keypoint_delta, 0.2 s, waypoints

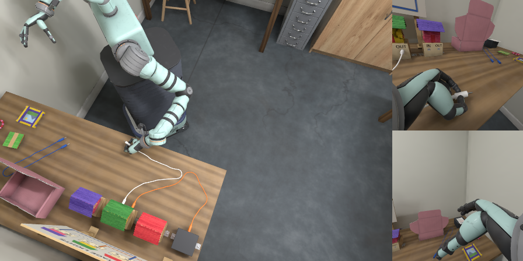R -614 768 695, 17 63 -76, -88 -26 -41, 81, tips 13 -10 103, 18 89 104, 3 90 105. L -341 1173 413, -62 64 46, 52 -11 85, 3, tips 14 -26 91, 16 -45 92, 6 -38 54. Base. Camera 1210, 0 92 38, 100 0 0

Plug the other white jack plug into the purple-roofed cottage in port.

R500500500500500500500500500 L501499500497501496501500504t501494497i502508495m500500499 B500500500
